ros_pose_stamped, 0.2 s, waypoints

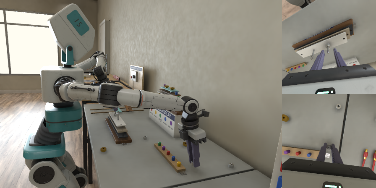R 524 -604 45, 21 -2 -98, -9 -100 0, 21. L 355 -19 136, 38 -14 -91, 35 94 0, 40. Base. Camera -3 -1174 477, 41 89 -20, 91 -41 4
right_pose: {position: {x: 0.5237, y: -0.6039, z: 0.0451}, orientation: {x: 0.993, y: -0.046, z: 0.108, w: 0.006}}
right_gripper: {position: 0.0209}
left_pose: {position: {x: 0.3547, y: -0.0194, z: 0.1359}, orientation: {x: 0.173, y: 0.962, z: -0.037, w: 0.207}}
left_gripper: {position: 0.0397}
base: {forward: 0.0000, left: 0.0000, turn_left: 0.000}

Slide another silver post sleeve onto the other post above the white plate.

right_pose: {position: {x: 0.5084, y: -0.5616, z: 0.0616}, orientation: {x: 0.993, y: -0.046, z: 0.105, w: 0.005}}
right_gripper: {position: 0.0000}
left_pose: {position: {x: 0.3622, y: -0.0005, z: 0.1654}, orientation: {x: 0.192, y: 0.960, z: -0.039, w: 0.199}}
base: {forward: 0.0001, left: 0.0000, turn_left: 0.000}
